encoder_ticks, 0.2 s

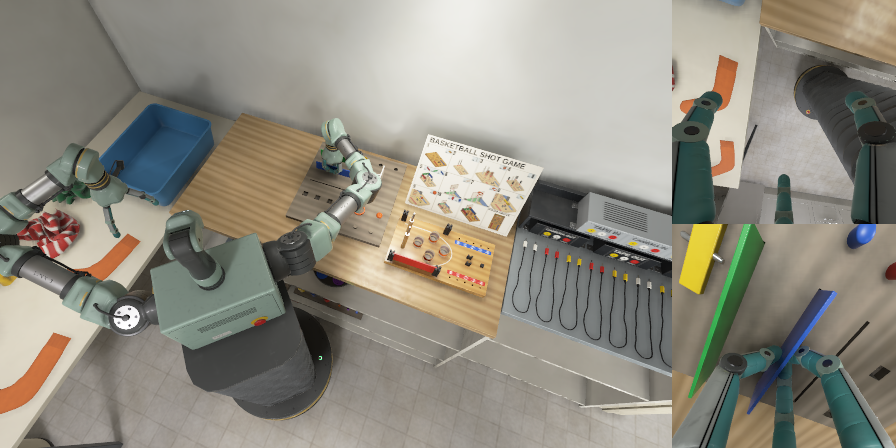R joints 59 60 -56 71 -143 111 13, 509 -516 42, 0 0 -100, -74 68 0, 2, tips 0 -11 147, 6 4 146, -6 4 146. L joints 121 47 -93 115 -105 122 -62, 399 213 329, 0 0 -100, 0 -100 0, 142, tips 0 82 147, 71 -41 147, -71 -41 147. Torso joints 429. Base. Camera -377 -165 1277, 45 -18 -87, -38 -92 0
2718,2728,1415,2860,425,3314,2198,2,0,-11,147,6,4,146,-6,4,146,3421,2578,993,3357,857,3437,1342,142,0,82,147,71,-41,147,-71,-41,147,429,0,0,2048

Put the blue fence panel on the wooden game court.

2718,2728,1415,2860,425,3314,2198,0,0,1,141,-7,-4,138,6,-4,137,3421,2578,993,3357,857,3437,1342,142,0,82,147,71,-41,147,-71,-41,147,429,0,0,2048
